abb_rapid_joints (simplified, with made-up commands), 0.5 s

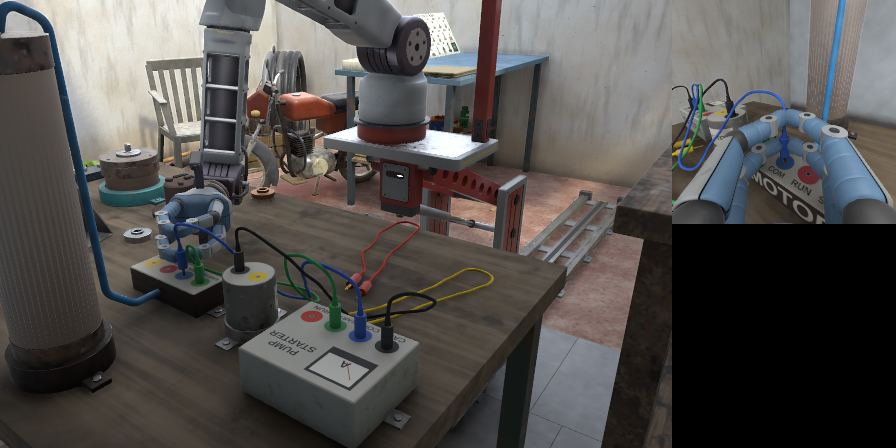R joints 5 61 109 139 82 -84, 970 105 84, 81 59 -1, 59 -81 0, 0, tips 18 -2 146, 18 7 148, -18 10 145, -18 -10 146. Torso joints 421. Camera 1405 703 395, -73 -57 -38, -61 80 -1
MoveAbsJ [4.9,61.1,109.4,138.8,82.2,-83.6], v10, fine, tool0;
g_MoveTo 0.0;
Set_thumb [18.5,-1.9,146.5];
Set_index [18.4,6.9,147.7];
Set_middle [-18.4,10.4,145.4];
Set_ring [-18.4,-10.1,145.6];
Set_torso [421.4];

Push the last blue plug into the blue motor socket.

MoveAbsJ [5.0,64.2,107.8,138.9,83.2,-84.4], v50, fine, tool0;
Set_thumb [18.5,30.8,121.2];
Set_index [18.4,-41.6,106.3];
Set_middle [-18.4,-32.7,112.4];
Set_ring [-18.4,34.0,111.3];
